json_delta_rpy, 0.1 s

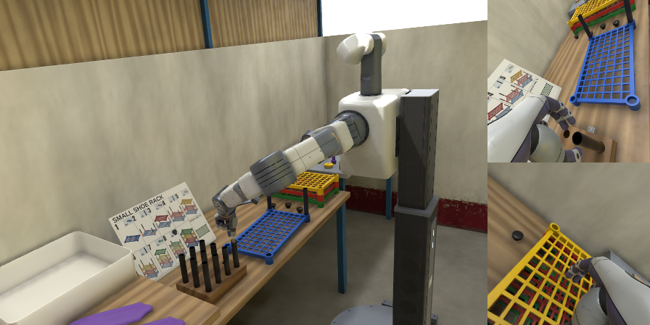R 629 -422 142, 0 0 -100, 100 1 0, 76, tips 15 1 124, 24 92 125, 6 92 125, -10 40 66, -21 39 60. L 436 375 175, 0 0 -100, -71 70 0, 35, tips 15 -22 125, 24 -72 125, 7 -71 126, -10 -40 66, -21 -39 59. Base. Camera -390 1325 848, 59 -75 -30, -80 -59 -10

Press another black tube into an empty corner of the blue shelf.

{"left": {"position": {"x": 0.4, "y": 0.3, "z": -8.2}}}
